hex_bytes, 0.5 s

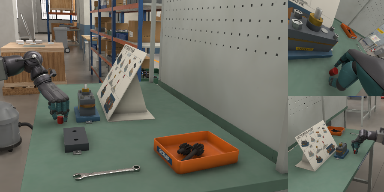R -305 365 1011, 0 100 0, 88 0 -48, 17, tips 15 22 122, 15 73 123, 6 36 86, -8 32 78, -18 32 70. Base. Camera 388, 1 26 97, 100 -3 0

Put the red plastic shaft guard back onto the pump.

800800800800800800F618028438008017A37F2800800800800800800800800800800800800
